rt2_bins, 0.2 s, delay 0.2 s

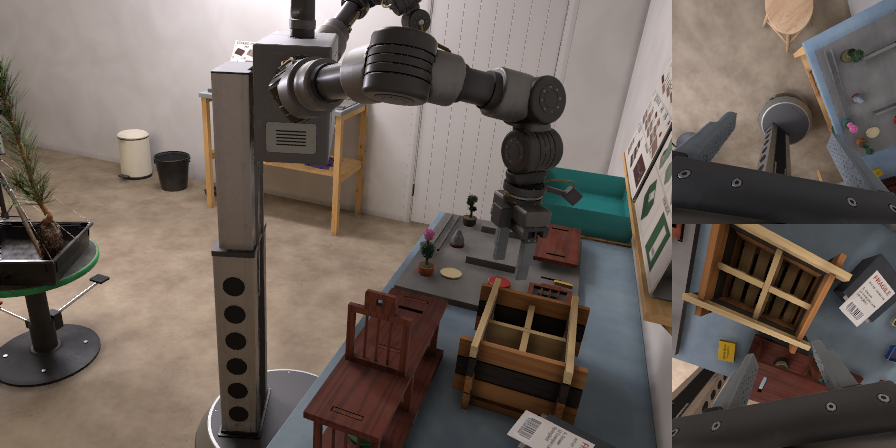R 481 -535 285, 0 0 -100, 27 -96 0, 66. L 359 360 424, 0 0 -100, 50 -87 0, 110. Base. Camera 188 -1425 732, -2 92 -40, 100 4 4

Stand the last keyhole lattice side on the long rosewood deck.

0 128 128 128 128 128 128 102 128 128 128 128 128 128 0 128 128 149
